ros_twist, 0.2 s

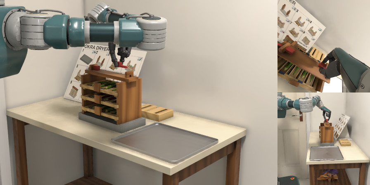R 496 -198 1036, 0 -1 -100, 96 -28 1, 4, tips 15 33 124, 16 59 126, 7 45 63, -10 43 56, -22 42 51. Base. Camera -943 -1022 1342, 86 44 -25, 46 -89 0

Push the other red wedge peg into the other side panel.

twist: {linear: {x: -0.008, y: 0.024, z: -0.098}, angular: {x: 0.00, y: 0.00, z: 0.03}}
gripper: {position: 0.000}
thumb: {thumb_x: 0.000, thumb_y: 0.000, thumb_z: 0.000}
index: {index_x: 0.000, index_y: 0.000, index_z: 0.000}
middle: {middle_x: 0.000, middle_y: 0.000, middle_z: 0.000}
ring: {ring_x: 0.000, ring_y: 0.000, ring_z: 0.000}
little: {little_x: 0.000, little_y: 0.000, little_z: 0.000}
cmd_vel: {linear: {x: 0.000, y: 0.000}, angular: {z: 0.00}}
